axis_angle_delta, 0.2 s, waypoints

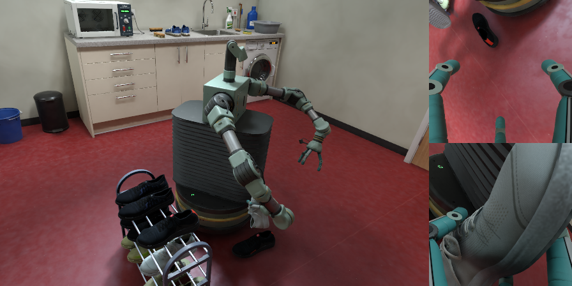R 325 -243 404, -59 74 -33, 76 64 7, 62, tips 0 -63 145, 27 18 145, -7 20 145. L 521 165 440, -17 -47 -87, -62 74 -27, 135, tips 0 76 147, 65 -37 147, -65 -38 147. Base. Camera 466 -1372 1336, -30 82 -48, 93 37 6

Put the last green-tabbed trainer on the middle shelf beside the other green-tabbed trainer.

right position: 1.8 2.9 1.5; rotation: 0.17 0.64 -0.75 12.0; gripper: 4.7; thumb: 0.0 2.6 0.0; index: -0.5 -1.0 -0.3; middle: 0.9 -2.9 -1.2
left position: 0.0 0.0 0.1; rotation: 0.50 -0.79 0.36 0.1; gripper: 13.5; thumb: 0.0 -0.1 0.0; index: 0.0 0.0 0.0; middle: 0.0 0.0 0.0
base: 0.0 0.0 0.0
